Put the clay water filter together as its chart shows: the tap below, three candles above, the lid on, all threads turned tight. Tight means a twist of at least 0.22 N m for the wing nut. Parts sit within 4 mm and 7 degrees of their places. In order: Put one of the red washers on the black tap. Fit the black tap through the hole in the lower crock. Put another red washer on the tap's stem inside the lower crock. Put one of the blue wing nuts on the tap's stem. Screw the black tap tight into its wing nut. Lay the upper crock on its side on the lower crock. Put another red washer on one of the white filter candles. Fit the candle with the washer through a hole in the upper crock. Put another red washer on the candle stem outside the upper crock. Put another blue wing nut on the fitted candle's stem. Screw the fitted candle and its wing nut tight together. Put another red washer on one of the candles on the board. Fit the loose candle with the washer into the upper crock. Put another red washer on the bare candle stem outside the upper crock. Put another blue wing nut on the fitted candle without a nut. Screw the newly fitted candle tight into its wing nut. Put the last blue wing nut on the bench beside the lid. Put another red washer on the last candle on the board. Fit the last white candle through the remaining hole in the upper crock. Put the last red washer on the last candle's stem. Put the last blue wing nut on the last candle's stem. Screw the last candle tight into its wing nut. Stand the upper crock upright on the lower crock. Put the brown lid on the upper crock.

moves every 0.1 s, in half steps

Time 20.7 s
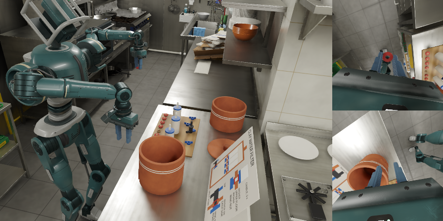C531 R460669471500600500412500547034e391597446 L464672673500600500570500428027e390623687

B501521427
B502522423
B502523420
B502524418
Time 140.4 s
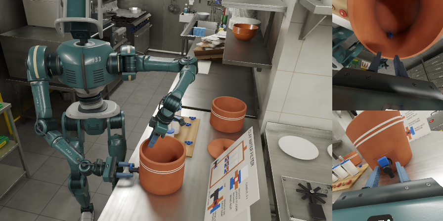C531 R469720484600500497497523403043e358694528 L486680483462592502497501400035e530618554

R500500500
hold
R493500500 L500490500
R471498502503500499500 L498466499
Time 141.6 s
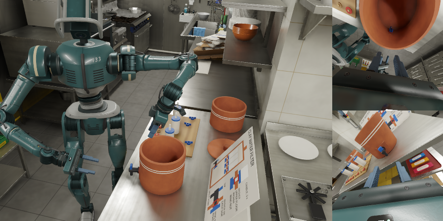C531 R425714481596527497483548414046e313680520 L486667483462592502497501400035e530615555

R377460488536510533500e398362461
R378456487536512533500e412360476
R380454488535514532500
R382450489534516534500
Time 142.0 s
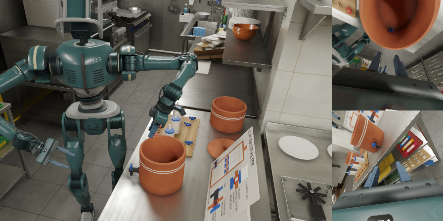C531 R402705479588547497465561429046e293652515 L486667483462592502497501400035e530615555

R380446488533518535500
R382444489531520534500
R382440489530524536500
R384438488531526539500
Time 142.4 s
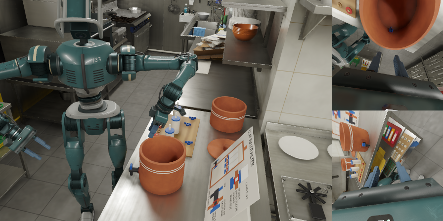C531 R373691476571571497436562455046e281632524 L486667483462592502497501400035e530615555

R386432489530530540500
R388428490530536543500
R391422492530542548500
R403420492527548553500
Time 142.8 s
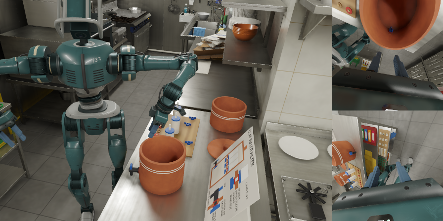C531 R353678475549587498414548484046e276624532 L486667484462592502497501400035e530615555

R422420494524554558500
R453428498518556557500e526450464
R483442502512550551500e536444454
R505460503507538539500
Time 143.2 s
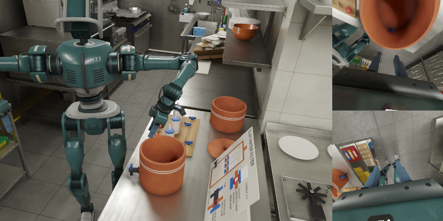C531 R342662475508600500405508529046e281615527 L486667483462592502497501400035e530614555

R514476504504526525500
hold
hold
R500500500500500500500
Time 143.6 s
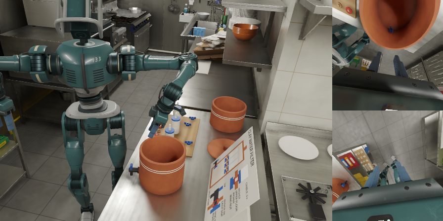C531 R343660476500600500407500537046e285611522 L486667483462592502497501400035e530615555

hold
hold
hold
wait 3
L501500498 B498499503
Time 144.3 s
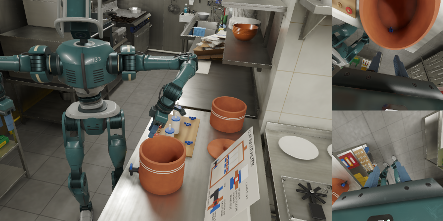C531 R344660476500600500407500537046e285611522 L486667483462592502497501400035e530615555

B489495512
B475489527
L499498506 B462482542
B454477553
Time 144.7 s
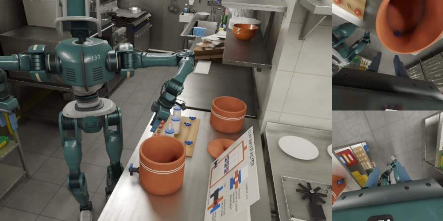C531 R347660480500600500405500530046e284611522 L488668498462592499505501400035e526615573

B450474557
B451475556
B457479549
B467484538
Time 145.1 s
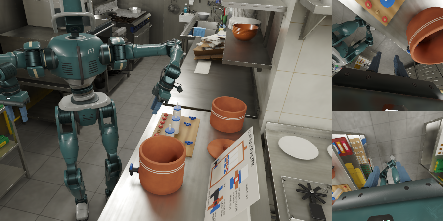C531 R350660490500600500401500516046e283611523 L488667529463592493519501402035e513615612

R502500497 B480490523
B493497509
B501500504
B503501508
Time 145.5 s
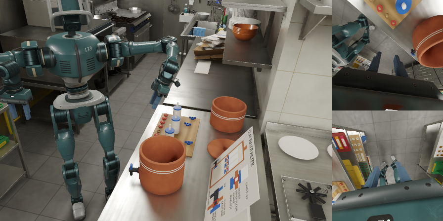C531 R352660494500600500400500510046e283611522 L487667541463593491525501403035e509615622

B502501515
B501501522
B501500527
B501500533
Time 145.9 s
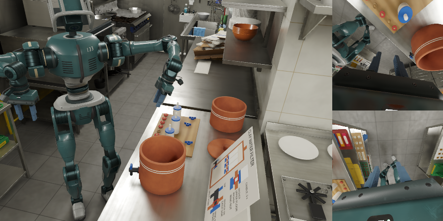C531 R360660492500600500400500504046e289611516 L492667547464592489531501405035e509615629

B502500538
B502500544
B502500549
B503500553
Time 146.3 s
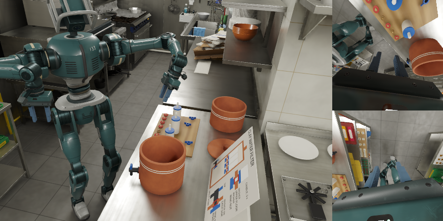C531 R377660490500600500400500491046e303611505 L500667562465592484543501410035e507615645

B503501557
B504501561
B504501566
B504500570
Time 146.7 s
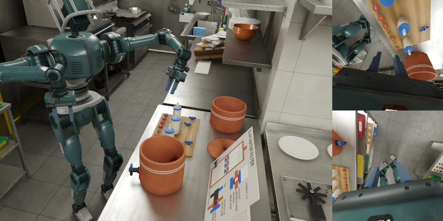C531 R401660491500600500404500473046e326611493 L510667584469592478559501419035e501615668

B504500573
B504501576
B504501579
B505501580
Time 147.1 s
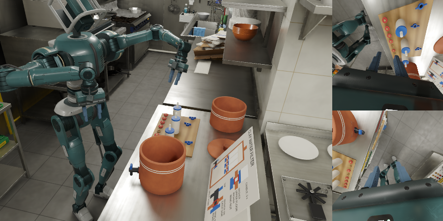C531 R429660499500600500412500452046e356611483 L515667614474592472575501434035e487615693

B505501583
B505501584
B505501586
B505501587
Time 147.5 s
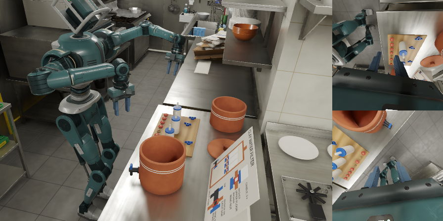C531 R459660514500600500427500432046e392611481 L512667647482592466589501455035e466615717

B505501588
B505501587
B505501586
B505501586
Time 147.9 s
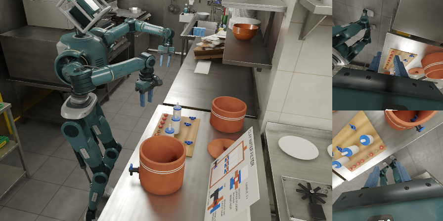C531 R484660538500600500447500415046e428611488 L502667679492592463598501480035e439615735

B505501585
B504501583
B504501581
B504501578
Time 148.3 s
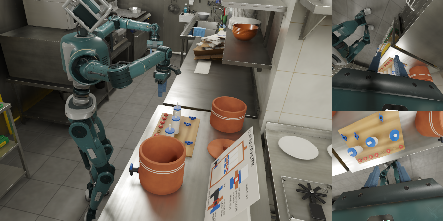C531 R502660565500600500470500405046e460611503 L483667707501592462600501505035e409615745

B505500576
B504500574
B504501570
B504501566
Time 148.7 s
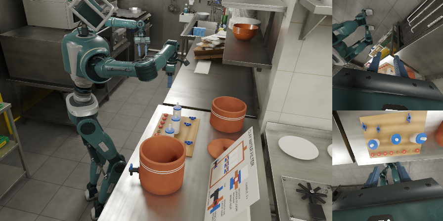C531 R511660590500600500489500401046e484611523 L465667725509592463597501524035e381615748

B504501562
B503500558
B503500553
B503500549
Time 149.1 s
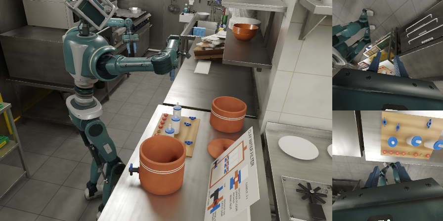C531 R514660616500600500509500400046e500611542 L442667739516592465590501543035e359615746

B503501544
B502501539
B502500533
B501500528
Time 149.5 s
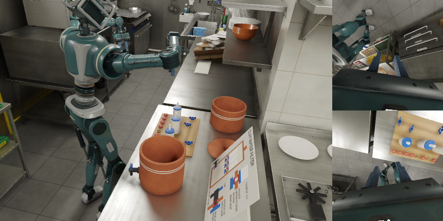C531 R514660632500600500521500402046e508611557 L428667746520592467584501554035e344615742

B501500522
B501500516
B501500510
B500500505
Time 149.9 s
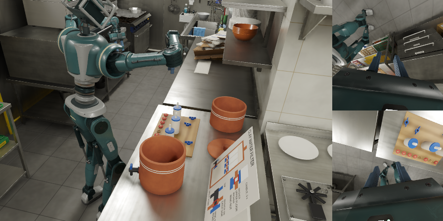C531 R513660639500600500526500404046e511611564 L421667748522592469581501558035e338615740

hold
B502499500
B504499501
B505498502
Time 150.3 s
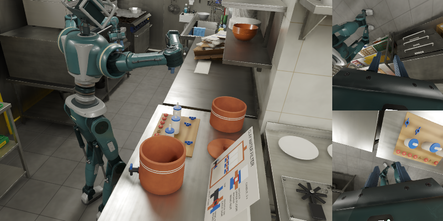C531 R514660639500600500527500404046e512611564 L421667748522592469581501558035e338615740

B506498502
B508497502
B509497503
B509496503
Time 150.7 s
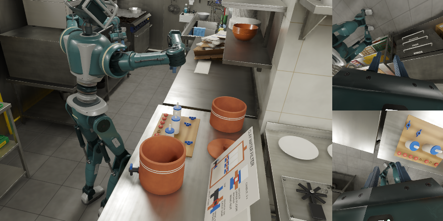C531 R516660641500600500527500404046e516611567 L423667750522592469581501559035e341615741

B509496503
B509496503
B509497503
B509497503
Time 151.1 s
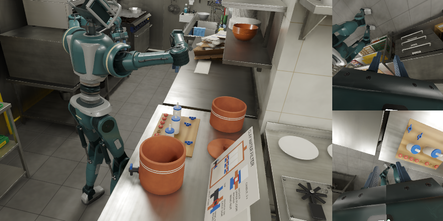C531 R521660644500600500528500404046e520611569 L426667752522592469580501560035e343615742

B509497502
B508497502
B507497502
B505497502
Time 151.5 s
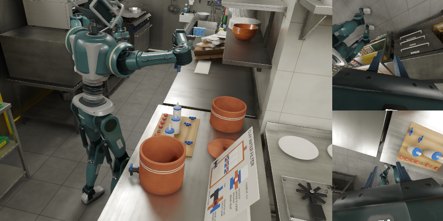C531 R524660647500600500529500404046e524611572 L429667754522592469580501560035e346615743

B504498501
hold
hold
B501500501
